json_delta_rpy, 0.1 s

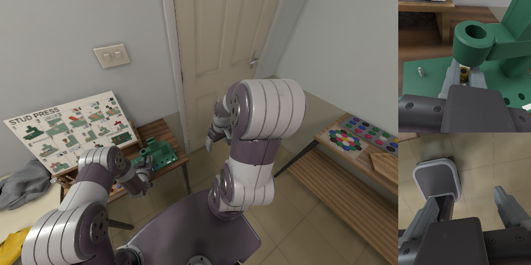R 276 -309 195, 0 0 -100, 0 -100 0, 94. L 493 26 34, 87 -33 -37, -36 -93 0, 18. Base. Camera 7 -41 733, 54 -33 -77, -52 -86 0

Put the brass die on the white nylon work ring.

{"left": {"grip": 0.10}}
